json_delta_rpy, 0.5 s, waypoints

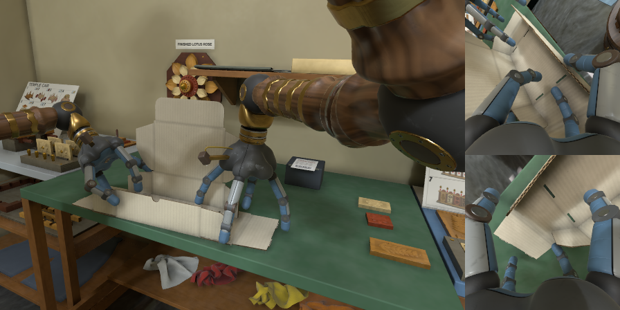R 670 -208 43, 4 11 -99, 100 7 4, 137, tips 0 -112 178, 110 0 179, 0 44 179, -110 0 179. L 630 83 52, 1 -78 -63, -100 -1 -1, 151, tips 0 68 176, 15 0 178, -2 -103 179, -40 2 177. Base. Camera 81 -422 360, 89 37 -27, 39 -92 4

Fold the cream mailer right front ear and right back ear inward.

{"right": {"position": {"x": 1.1, "y": 12.4, "z": -9.2}, "rotation": {"roll": -0.3, "pitch": -0.3, "yaw": -0.1}, "grip": 0.69, "thumb": {"thumb_x": 0.0, "thumb_y": 2.1, "thumb_z": 0.5}, "index": {"index_x": -0.6, "index_y": 0.3, "index_z": 0.7}, "middle": {"middle_x": 0.0, "middle_y": -2.4, "middle_z": 0.0}, "ring": {"ring_x": 0.0, "ring_y": -0.1, "ring_z": 0.0}}, "left": {"position": {"x": -1.8, "y": -0.4, "z": -5.4}, "rotation": {"roll": -0.8, "pitch": 0.5, "yaw": 0.0}, "grip": 0.70, "thumb": {"thumb_x": 0.0, "thumb_y": -2.9, "thumb_z": -0.2}, "index": {"index_x": -0.4, "index_y": 0.1, "index_z": -0.2}, "middle": {"middle_x": 2.2, "middle_y": 8.3, "middle_z": 2.0}, "ring": {"ring_x": -16.0, "ring_y": 3.8, "ring_z": 3.0}}, "base": {"forward": -0.5, "left": 0.2, "turn_left": 0.0}}
